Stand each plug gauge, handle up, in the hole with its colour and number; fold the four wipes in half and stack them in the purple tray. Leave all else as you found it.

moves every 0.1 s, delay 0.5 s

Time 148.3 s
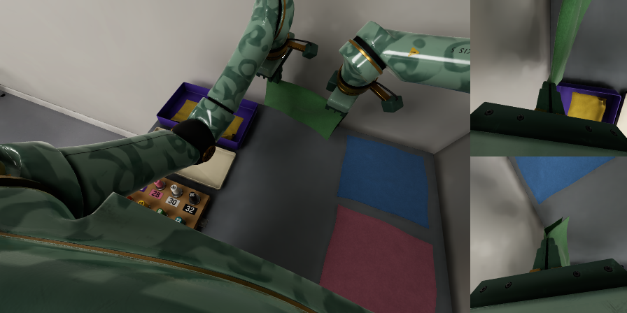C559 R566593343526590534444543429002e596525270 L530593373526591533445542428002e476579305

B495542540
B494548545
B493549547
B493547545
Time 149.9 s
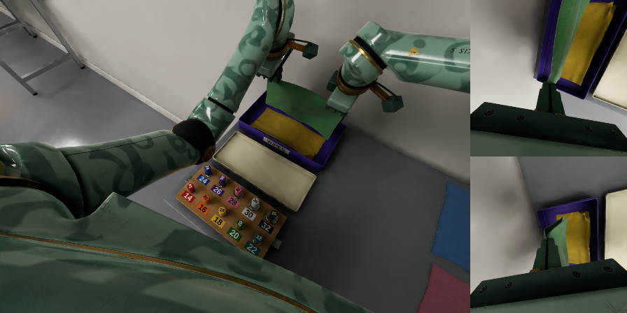C559 R566594343526590534444543429002e596525270 L530593373526591533445542428002e476579305

hold
L500499499
hold
hold
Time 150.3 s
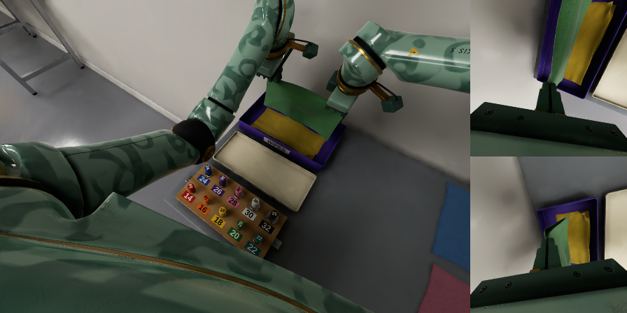C559 R566594343526590534444543429002e596525270 L530593373526591533444542428002e476579305

hold
hold
hold
hold
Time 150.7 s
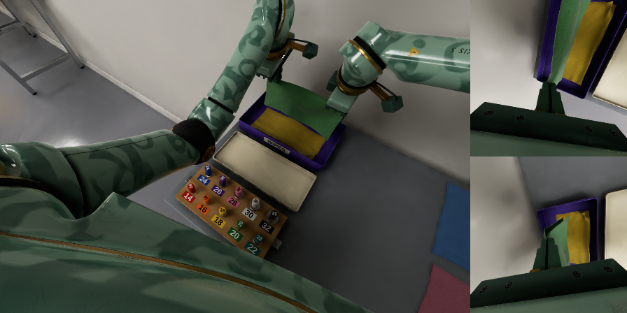C559 R566594343526590534444543429002e596525270 L530593373526591533444542428002e476579305

hold
hold
hold
hold
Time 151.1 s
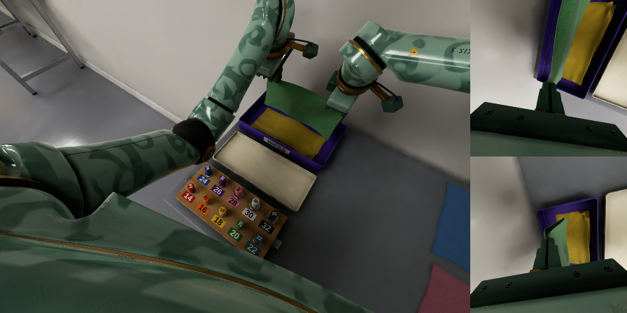C559 R566594343526590534444543429002e596525270 L530593373526591533444542428002e476579305

hold
hold
hold
hold
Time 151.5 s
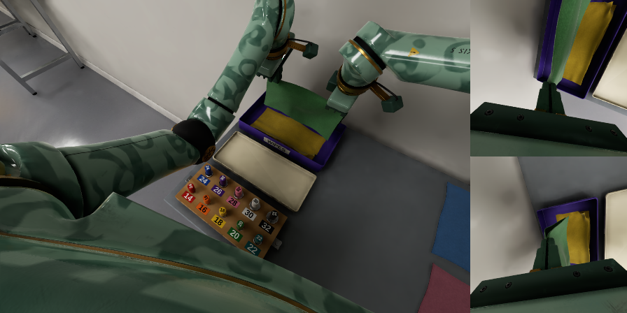C559 R566594343526590534444543429002e596525270 L530593373526591533444542428002e476579305

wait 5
R500500501 L500500501
R501501502501500499500 L501501502501500499500
R502501503502500498500 L502502503502500498500
R503502504 L503503504
R504503505502499499500 L504503505502500499500
